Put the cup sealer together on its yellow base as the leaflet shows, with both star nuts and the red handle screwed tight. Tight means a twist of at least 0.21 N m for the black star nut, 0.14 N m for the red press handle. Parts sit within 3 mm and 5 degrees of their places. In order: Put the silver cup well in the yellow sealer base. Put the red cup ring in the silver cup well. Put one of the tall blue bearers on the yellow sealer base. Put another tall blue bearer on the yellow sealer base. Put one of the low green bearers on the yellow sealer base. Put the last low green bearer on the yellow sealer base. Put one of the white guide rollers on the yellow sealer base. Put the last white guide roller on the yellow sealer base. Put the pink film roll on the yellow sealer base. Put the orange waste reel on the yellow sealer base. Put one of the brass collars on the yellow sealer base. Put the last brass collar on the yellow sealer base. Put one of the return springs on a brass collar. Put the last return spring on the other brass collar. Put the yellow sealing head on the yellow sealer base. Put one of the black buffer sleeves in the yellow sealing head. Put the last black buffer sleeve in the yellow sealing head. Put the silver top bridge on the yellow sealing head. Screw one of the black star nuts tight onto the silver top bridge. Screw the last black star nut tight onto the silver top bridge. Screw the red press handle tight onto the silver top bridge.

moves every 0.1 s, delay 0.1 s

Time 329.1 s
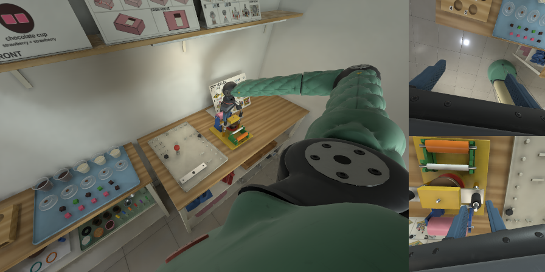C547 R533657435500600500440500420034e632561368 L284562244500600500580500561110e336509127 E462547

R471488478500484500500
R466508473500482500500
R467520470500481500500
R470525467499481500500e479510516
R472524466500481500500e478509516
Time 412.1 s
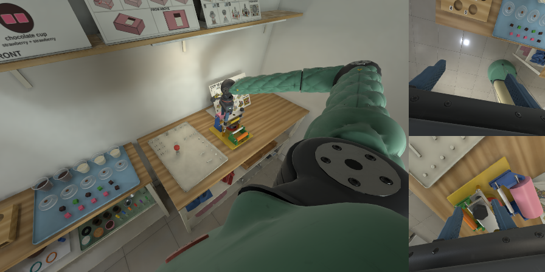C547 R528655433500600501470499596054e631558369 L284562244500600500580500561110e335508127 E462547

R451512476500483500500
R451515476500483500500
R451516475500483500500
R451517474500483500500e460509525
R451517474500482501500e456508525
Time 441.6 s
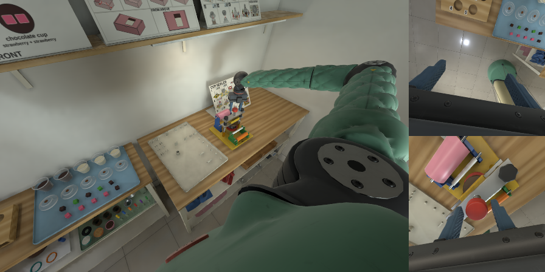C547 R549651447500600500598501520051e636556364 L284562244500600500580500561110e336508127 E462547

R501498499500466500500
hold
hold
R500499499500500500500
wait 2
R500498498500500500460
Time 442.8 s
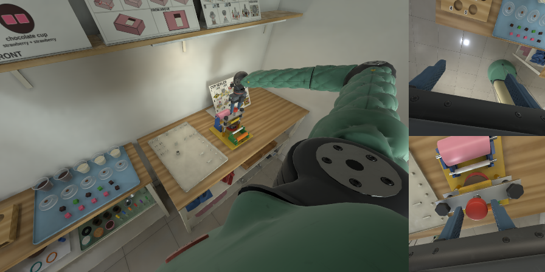C547 R549651447500600499582501557046e636556364 L284562244500600500580500561110e336508127 E462547

R500499499500500500463
hold
R500499499501504500500
R500499499501522500500
R501499499500542500500
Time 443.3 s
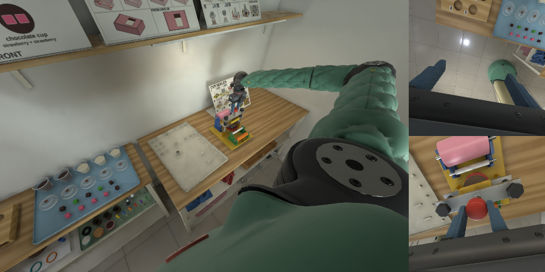C547 R549651447500600500586501552036e636556364 L284562244500600500580500561110e336508128 E462547

R501499499500551500500
R500499499500552500500e495499506
R500499499500553500500
R501499499500553500500
R501499499500554500500
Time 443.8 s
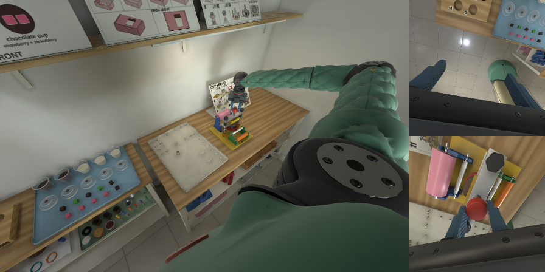C547 R549651447500600500589500454036e636556364 L284563244500600500580500561110e336508128 E462547

R501499499500554500500
R501499499499553500500
R501499498499554500500
R501499498500555500500e495499506
R501499498500554500500
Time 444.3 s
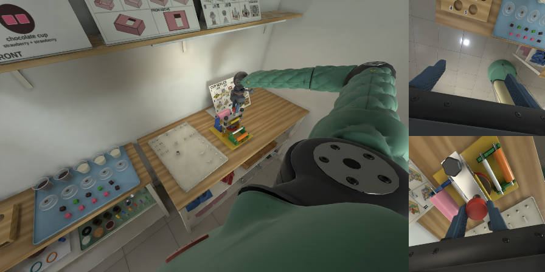C547 R549651447499600500520500402036e637557364 L284562244500600500580500561110e336508127 E462547

R501499499499554500500
R501499499499553500500
R501499498499554500500
R501499498499554500500
R500499499499553500500
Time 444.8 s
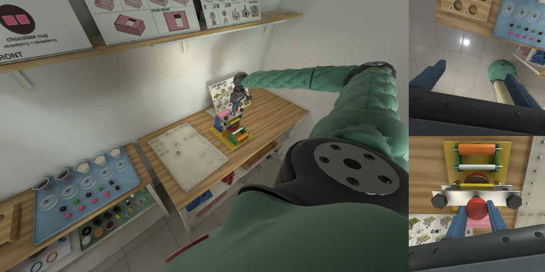C547 R549651447500600501429500429036e637557364 L284563244500600500580500561110e336508127 E462547

R500499499499554500500
R500499499500553500500
R500499498500554500500e495498505 Le499494507
R500499498500555500500 Le498498507
R500499498500556500500
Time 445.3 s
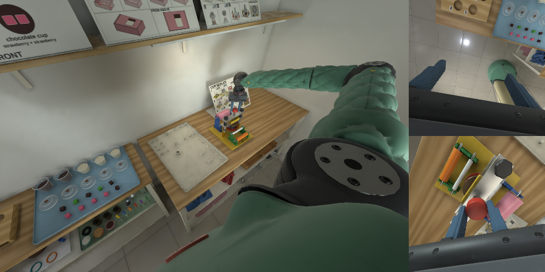C547 R549651447500600500401500516036e636556364 L284562244500600500580500561110e336508127 E462547

R500499498500556500500
R500499498500554500500
R500499499499553500500
R500499499499554500500
R500499498500554500500e495498507
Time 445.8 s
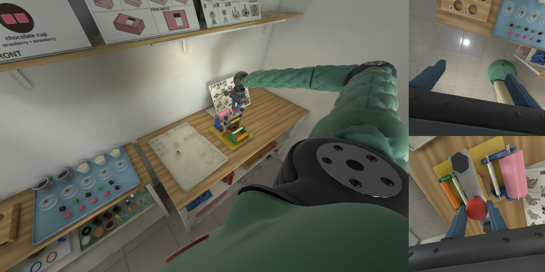C547 R549651448500600500461500592036e636556364 L284562244500600500580500561110e336508127 E462547

R500499498500551500500
R500499499500532500500
hold
R501500499500504500500
hold
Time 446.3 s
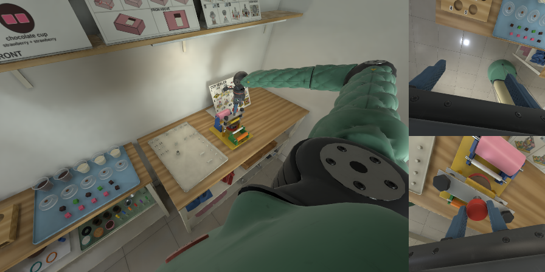C547 R549651448500600500517500599036e636556364 L284562244500600500580500561110e336508128 E462547

hold
R501500498500501500524
hold
hold
R501499499
R501496499
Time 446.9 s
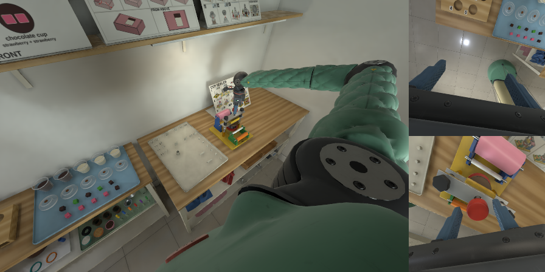C547 R549651447500600500518500598060e636556364 L284562244500600500580500561110e336508127 E462547

R500484499
R501471498500499500500
R510462495
R520458491
R532464487
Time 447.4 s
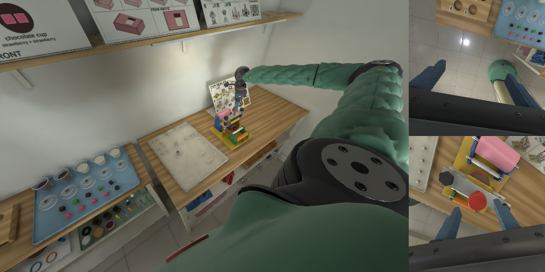C547 R550641446500600500517500598060e639555361 L284562244500600500580500561110e336508127 E462547

R540474484
R546483483
R547489482
R546493483e521503470 Le498495507
R544496483e519504471
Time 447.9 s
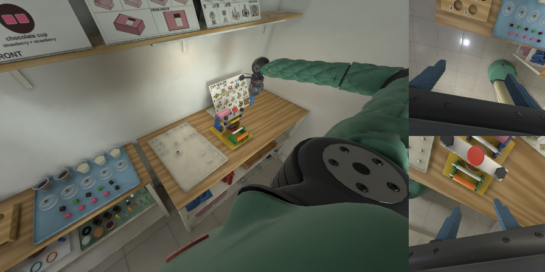C547 R571629439499600500517500598060e653553344 L284562244500600500580500561110e335508128 E462547

R536497486e514503477
R526498489
R513498494
hold
hold
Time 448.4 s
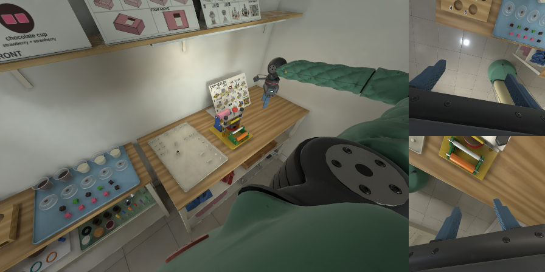C547 R587628433499600500517500598060e661554332 L283562244500600500580500561110e335508128 E462547

hold
hold
hold
hold
hold
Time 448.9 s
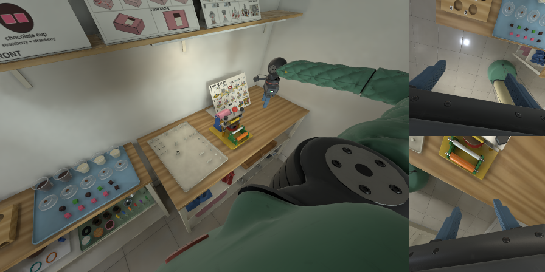C547 R587628433500600500517500598060e661554331 L284562244500600500580500561110e335508128 E462547

hold
hold
hold
hold
hold
